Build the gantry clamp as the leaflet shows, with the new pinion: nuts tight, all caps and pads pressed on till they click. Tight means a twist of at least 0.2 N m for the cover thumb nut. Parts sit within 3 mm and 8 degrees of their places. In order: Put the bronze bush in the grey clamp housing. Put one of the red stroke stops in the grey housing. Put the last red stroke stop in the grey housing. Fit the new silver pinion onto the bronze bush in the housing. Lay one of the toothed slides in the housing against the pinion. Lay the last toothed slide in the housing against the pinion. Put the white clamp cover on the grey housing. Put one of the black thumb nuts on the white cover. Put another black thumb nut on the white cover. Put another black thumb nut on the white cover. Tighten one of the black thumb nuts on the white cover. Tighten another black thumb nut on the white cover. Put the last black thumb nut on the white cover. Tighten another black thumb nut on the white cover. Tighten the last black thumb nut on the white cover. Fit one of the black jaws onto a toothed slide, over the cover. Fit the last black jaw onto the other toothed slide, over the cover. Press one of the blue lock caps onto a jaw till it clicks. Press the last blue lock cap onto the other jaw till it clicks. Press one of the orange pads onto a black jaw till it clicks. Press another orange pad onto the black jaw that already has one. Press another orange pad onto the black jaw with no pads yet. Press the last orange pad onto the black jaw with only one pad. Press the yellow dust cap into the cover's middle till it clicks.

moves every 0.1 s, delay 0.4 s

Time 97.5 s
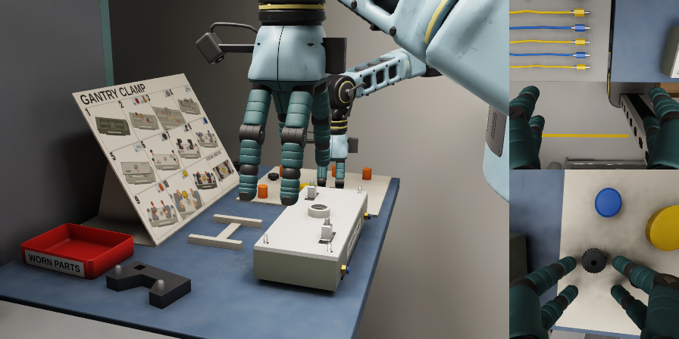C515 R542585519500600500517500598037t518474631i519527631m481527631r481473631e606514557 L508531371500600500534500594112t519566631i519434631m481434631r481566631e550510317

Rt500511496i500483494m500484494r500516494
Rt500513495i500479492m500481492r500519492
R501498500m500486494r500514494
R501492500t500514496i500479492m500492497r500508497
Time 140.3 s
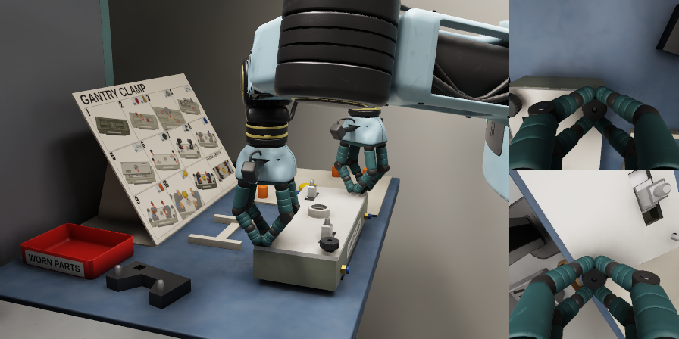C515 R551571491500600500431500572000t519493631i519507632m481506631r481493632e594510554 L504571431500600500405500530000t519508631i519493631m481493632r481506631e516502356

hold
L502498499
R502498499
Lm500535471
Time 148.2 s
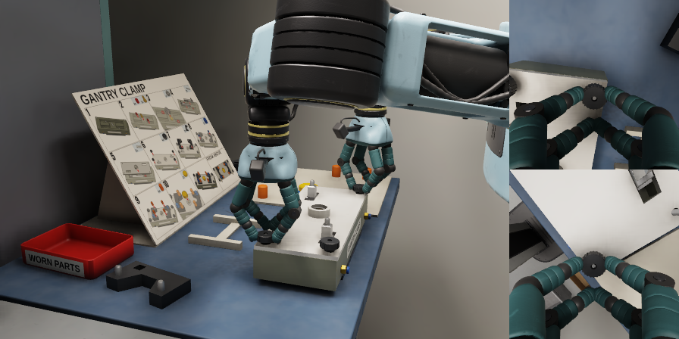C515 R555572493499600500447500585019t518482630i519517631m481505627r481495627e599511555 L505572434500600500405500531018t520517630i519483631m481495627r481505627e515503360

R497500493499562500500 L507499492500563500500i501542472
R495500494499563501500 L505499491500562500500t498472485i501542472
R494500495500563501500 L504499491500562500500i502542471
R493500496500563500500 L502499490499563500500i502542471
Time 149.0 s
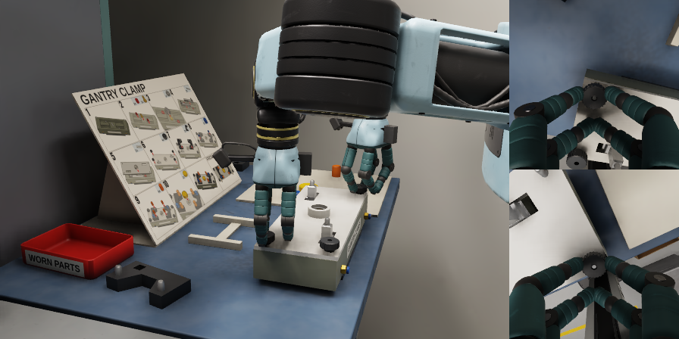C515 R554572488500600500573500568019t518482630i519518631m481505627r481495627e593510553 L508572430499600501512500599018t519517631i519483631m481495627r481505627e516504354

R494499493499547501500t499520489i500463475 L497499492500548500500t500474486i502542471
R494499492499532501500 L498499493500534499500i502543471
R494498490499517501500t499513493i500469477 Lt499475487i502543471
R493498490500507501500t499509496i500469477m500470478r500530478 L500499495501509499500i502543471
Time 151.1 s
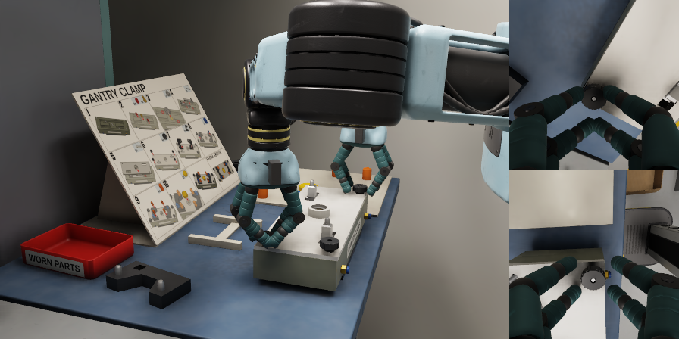C515 R552572491499600499594500466034t519475631i519525631m481523631r481477631e595510554 L505572427500600500598500517017t521516630i519483631m481495627r481505627e517506351

R504499490501471500500t500505501i500494500m500495500r500506500e493496497
R505499491500475500500t500511501i500489500
R505499491500481500500t500510500i500495500m500495500r500506500
R505499493500489500500t500500499i500494500m500495500r500506500
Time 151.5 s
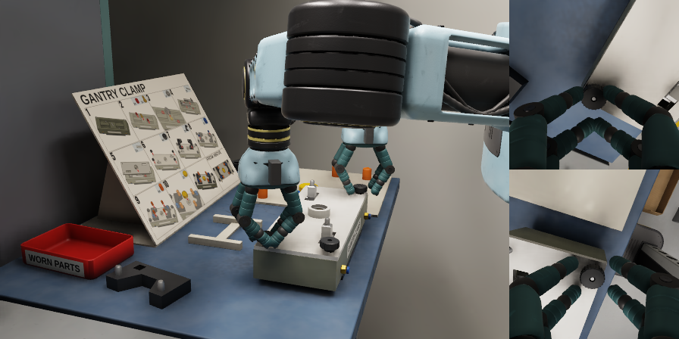C515 R552572490499600499600501495032t519476631i519524631m481523631r481477631e594510554 L505572427500600500598500517017t521516630i519483631m481495627r481505627e517506352

Ri500499500m500495500
Rt499506498i500497499m500499499r500502499
Rt499517495i500484493m500486494r500515493
Rt500528489i500470484m500472485r500528484
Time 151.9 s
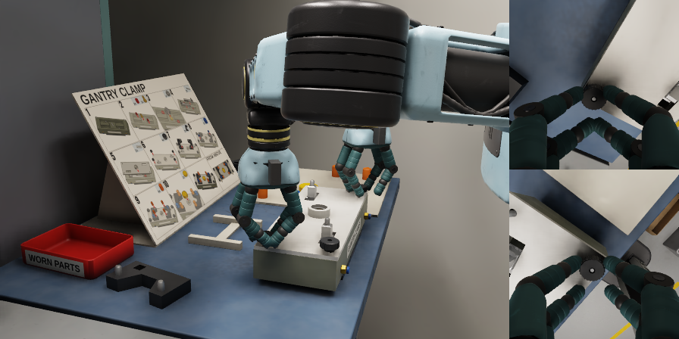C515 R553572488499600499595501530021t519481633i519517631m481519631r481482631e593509553 L505572427500600500598500517017t521516630i519483631m481495627r481505627e517506352

Rt500534482i500459472m500464475r500536474
R501499497501503500500m500472479r500527479 L502499495500503500500
R499499495501508499500t499532483m500473480r500527480 L501499495500506500500
R497499495501515499500 L501499494500510500500
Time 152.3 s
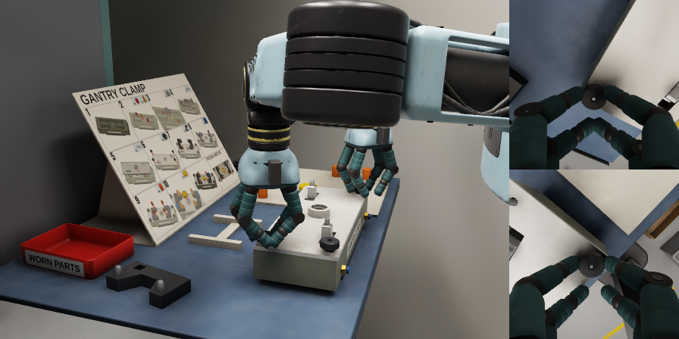C515 R553572487499600499594501535021t519480632i519517631m481514630r481488630e592509553 L505572427500600500598500517017t521516630i519483631m481495627r481505627e517506351

R496499495501523500500i500459472 L500499494500515500500
R496499495500525500500 L499499495500517500500
R497498495500523500500 L499499495500516500500
R498498495500517500500t501530484 L500499494500512500500
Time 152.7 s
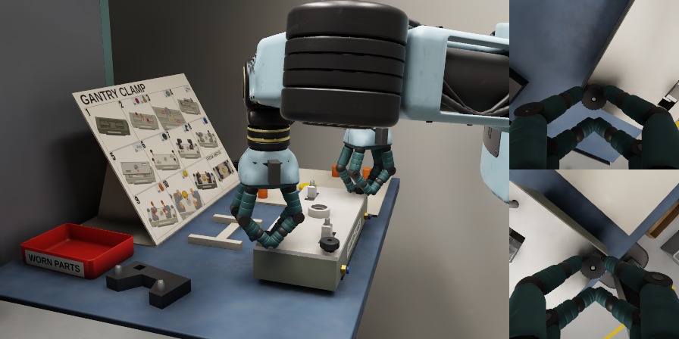C515 R553572487500600500595501532018t519482631i519516631m481506627r481496626e591509552 L505572427500600500599500515017t521516630i519483631m481495627r481505627e517506351

hold
hold
R500499495500503501500
hold
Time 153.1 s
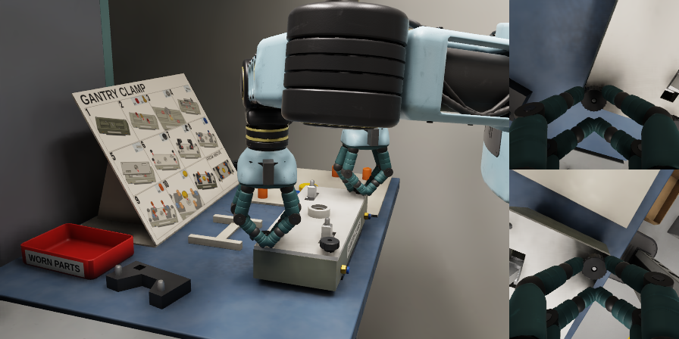C515 R552572487500600500600500508018t518483631i519517631m481506627r481496626e590509552 L504572428500600500600500499015t521515629i519484631m481495627r481505627e517506352

hold
Rt501523489i499466480m500479486r500521486 L501500492t499480491i500533482m500522486r500478486
Rt500508497i500487495m500492496r500508496 Lt499493497i500512495m500508496r500492496
Rt500499500i500501500m500501500r500499500 Lt500501500i500499500m500499500r500501500
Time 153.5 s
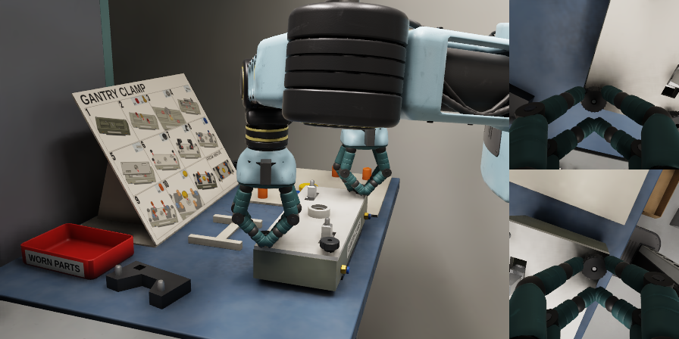C515 R551572487500600500600500500018t518483631i519517631m481506627r481496626e589509551 L504572428500600500600500494014t521514629i519484631m481495627r481505627e517506351

R500498495t500497500i500503500m500503500r500497500 L501499493t500503500i500497500m500497500r500503500
R500492496500501500500t500495500i500504500m500504500r500495500 L501492494t499504500i500496500m500495500r500505500
R499484501500499500500t500490500i500508499m500513502r500485502 L503483495500499500500t499499500i500503499m500497501r500503501
R496476518500489500500t500493500i500508499m500515503r500483503 L514471497500492500500t498498500i500507498m500497502r500503502
R492475536500478500500t500497500i500504499m500513503r500485503 L528464497499484500500t498493498i500515495m500505499r500495499e506483494
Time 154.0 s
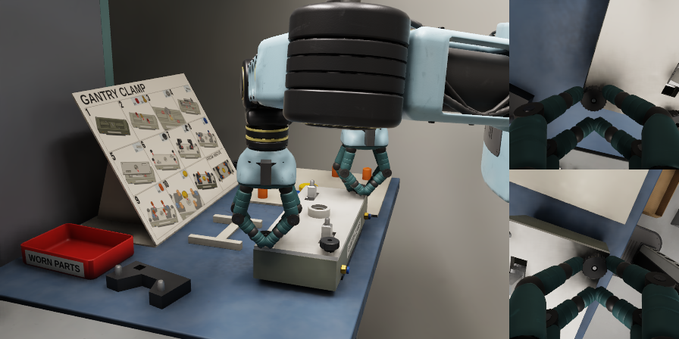C515 R551572487500600500600500500021t518482631i519519632m481507627r481495627e589509551 L504572427500600500600500494018t521516630i519482631m481494627r481506627e517506351

R489484553500467500500i500501500m500508502r500491502 L545473495499475499500t498487496i500523491m500515494r500485494e507485492
R486496564500459500500i500499500m500505501 L555486493499469499500t499500500i500501500m500497501r500503501e507488490
R484504570501455500500t501500500r500497501 L551497492500471499500t500505503i500491504m500489504r500511504
R483508573501453501500i500499500 L538501493500478499500
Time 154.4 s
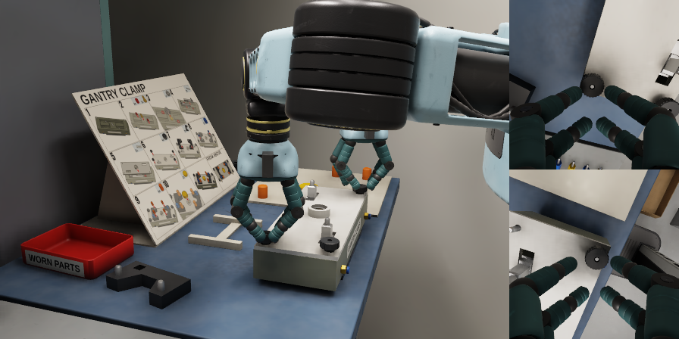C515 R550567487500600500600500503037t518473631i519527631m481517629r481483629e591508552 L505567425500600501600500497020t520518630i519481631m481490628r481510628e518505350

R482509574501452501500 L522501496500487499500
R482509575501452501500 Li500497501r500503501
R483509574502452501500
R483509574502452501500e503501500
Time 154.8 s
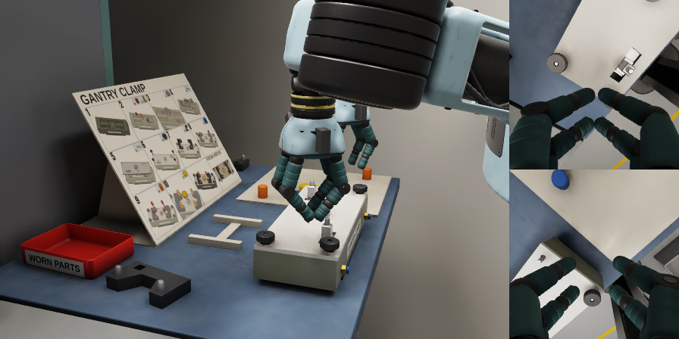C515 R546564507500600499589500546038t518473631i519527631m481525631r481475631e604509557 L521560423499600500596501529007t518514629i519490628m481490629r481510629e521500347

R483509574502452501500e498501500 L501500499
R483508574502452501500e492501499
R483509574502452501500e484502498
R483509573502453501500e477500496
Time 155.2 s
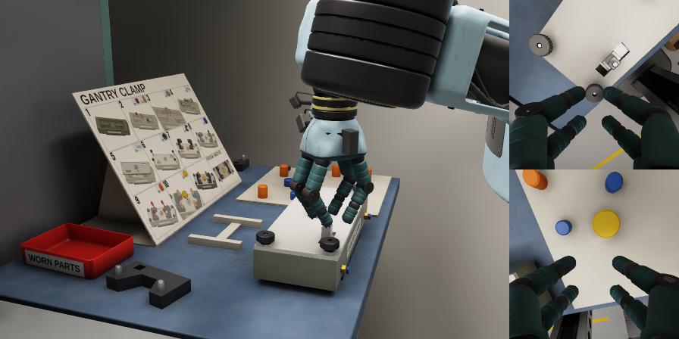C515 R539567533500600499550501587037t519473631i519527631m481526631r481474631e612512558 L526561423500600500592500539017t519517631i519483631m481483631r481517631e521500346

R483509571502454501500e471503495
R484508565502457501500e466505492
R488510548502468501500e471505492
R493512530502480501500
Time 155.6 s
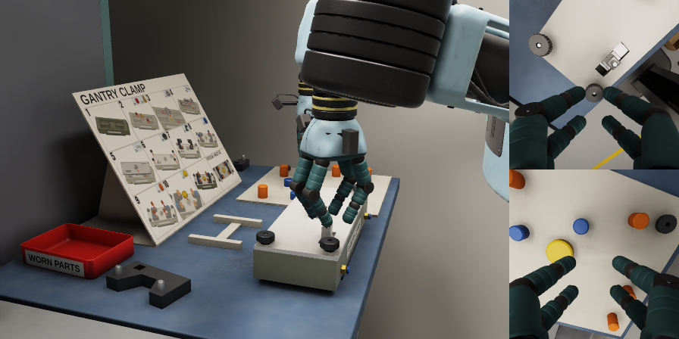C515 R533570559500600499495501600037t519473631i519527631m481526631r481474631e610512558 L526561423500600500592500539017t519517631i519483631m481483631r481517631e521500346

R497509514
R500505505502496500500
hold
hold
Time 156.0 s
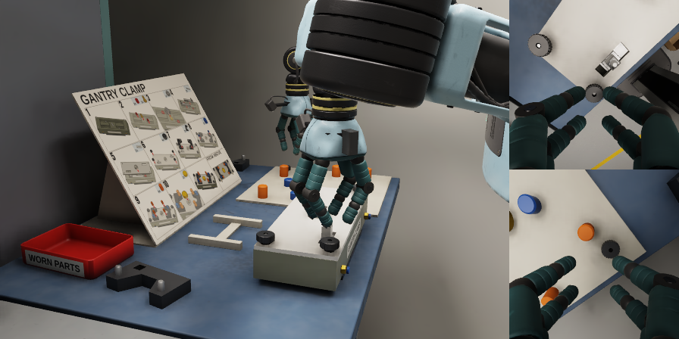C515 R528574581500600498447502585037t519473631i519527631m481526631r481474631e600514556 L526561423500600500592500539017t519517631i519483631m481483631r481517631e521500346

hold
hold
hold
L501500499
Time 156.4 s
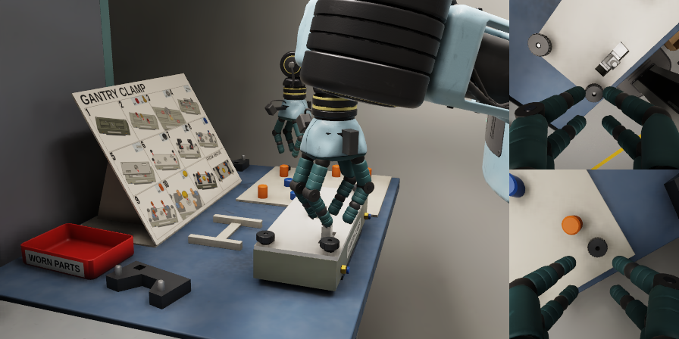C515 R527576585500600499440500580037t519473631i519527631m481526631r481474631e598514555 L526561423500600500592500539017t519517631i519483631m481483631r481517631e521500346

L501501499
hold
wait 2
R499504499
R497509499500499500500
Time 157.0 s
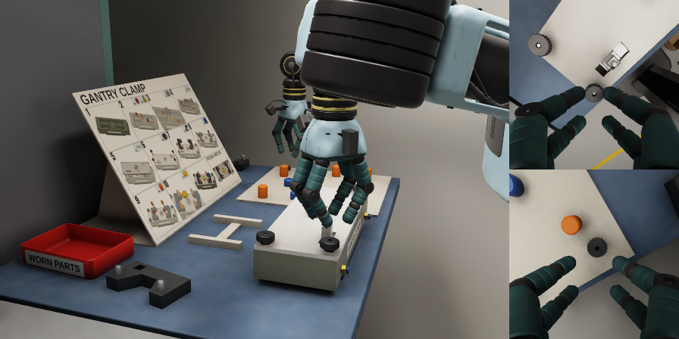C515 R527576585500600500440500580037t519473631i519527631m481526631r481474631e598514555 L526561423500600500592500539017t519517631i519483631m481483631r481517631e521500346

R496517499
R496522500
R497522499500499501500
R499517499t500505500i500495500m500496500r500505500
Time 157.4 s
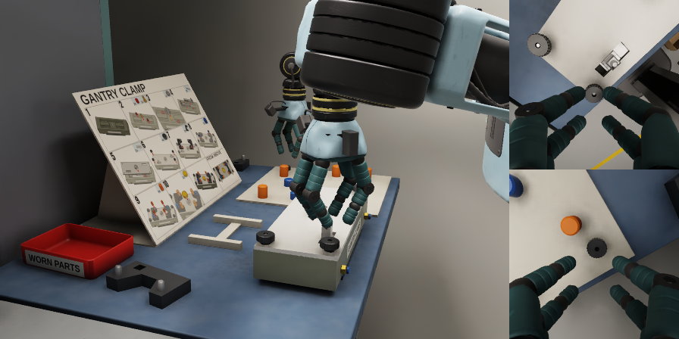C515 R527577585500600500440500580037t519473631i519527631m481526631r481474631e598514555 L527561423500600500592500539017t519517631i519483631m481483631r481517631e521500346

R501510499
R501504499t500505500m500496500r500505500
Rt500505500i500495500m500496500r500505500
Rt500501500i500498500m500498500r500501500
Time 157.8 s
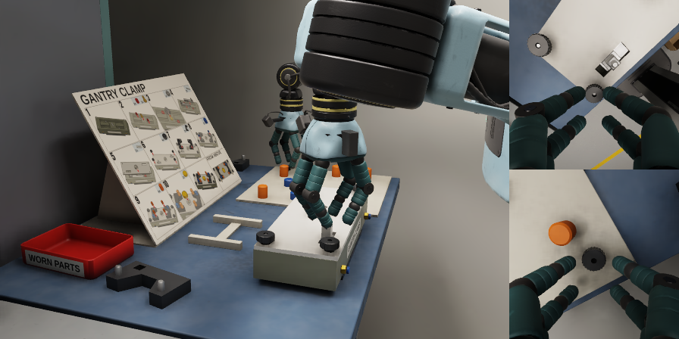C515 R525584585500600500439500579037t519473631i519527631m481526631r481474631e595517554 L526561423500600500592500539017t519517631i519483631m481483631r481517631e521500346

Rt500504499i500494499m500494499r500506499
Rt500509497i500487496m500487496r500513496
Rt500510497i500485495m500486496r500515495
R501498499m500490496 L500500499500498500500
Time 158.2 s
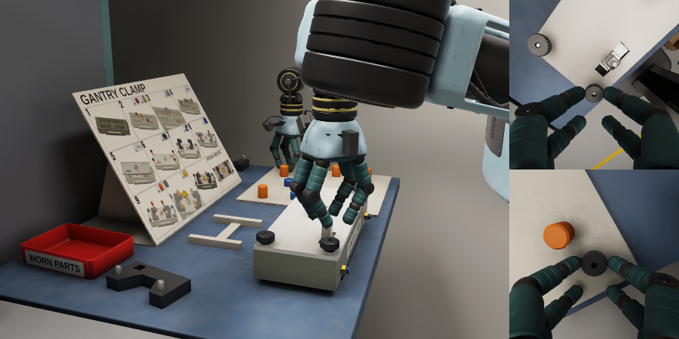C515 R525586585499600500439500579027t519479631i519522631m481522631r481479631e595518554 L526561423500600500592500539017t519517631i519483631m481483631r481517631e521500346

R501491499t500511497i500484495m500493498r500508497 L501502499500488500500
R501482497i500483494m500495498 L501505498500474500500
R502468490500497500500 L501506498500456501500
R502458479500492500500t500508497i500486495m500499500r500501500 L501507498500442501500
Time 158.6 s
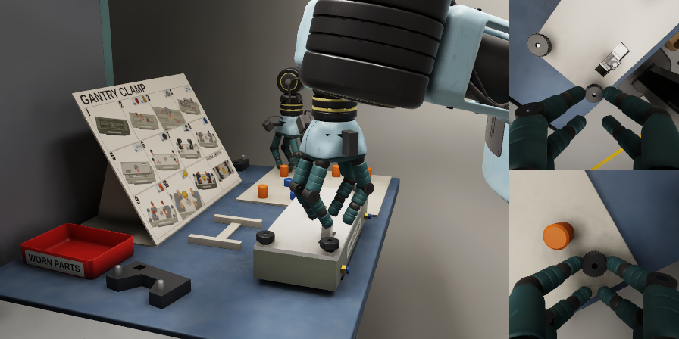C515 R525587585499600500439500579022t519482631i519519631m481510628r481492628e595518554 L526561423500600500592500539017t519517631i519483631m481483631r481517631e521500346

R503460461500485500500t500507498i500488496m500501501r500498501 L501507499500433501500e499498502
R503469445500479500500t500508497i500486495m500499500r500501500 L501507499500429500500e500495502
R504479433500475499500t500510496i500483494m500497498r500503498 L501506499500428500500
R504486427500473499500t500511496i500481493m500494497r500506497 L501507499500427500500
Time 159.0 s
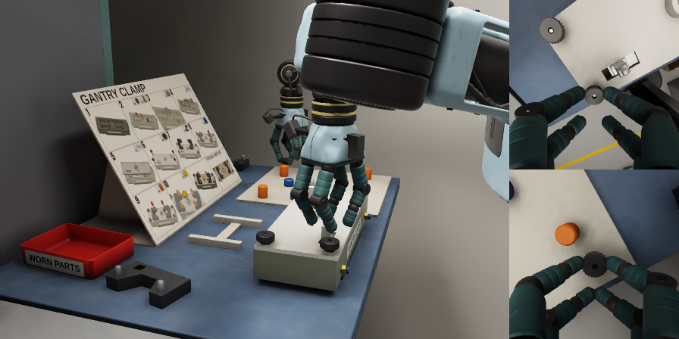C515 R525580584499600500438500578021t519482631i519519631m481507627r481494627e596516554 L526563422500600500573500569017t519517631i519483631m481483631r481517631e521501346

R504490424499471499500t500513496i500479492m500493497r500507497 L501507499500427501500
R504491423499471499500t500514495i500477491m500492496r500508496e497496499 L501507499500427501500
R504492423499471499500e490495497 L501506499500428501500
R504492423499471499500i500478491e484494495 L500506499500428500500
